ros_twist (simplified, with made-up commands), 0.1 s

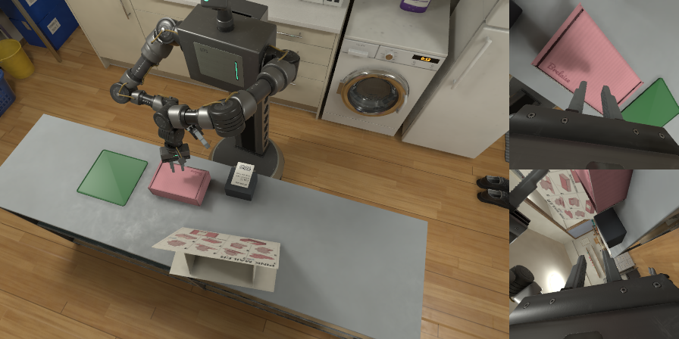R 372 20 121, 46 88 -12, -24 0 -97, 30. L 534 -24 136, 23 -1 -97, 64 -76 16, 28. Base. Camera 949 548 1261, -42 -21 -88, -41 91 -2

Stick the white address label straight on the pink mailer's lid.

right_twist: {linear: {x: -0.042, y: 0.205, z: -0.032}, angular: {x: -0.01, y: -0.35, z: -0.20}}
right_gripper: {position: 0.029}
left_twist: {linear: {x: 0.052, y: 0.009, z: 0.026}, angular: {x: -0.37, y: 0.27, z: 0.89}}
left_gripper: {position: 0.024}
cmd_vel: {linear: {x: 0.000, y: 0.000}, angular: {z: 0.00}}
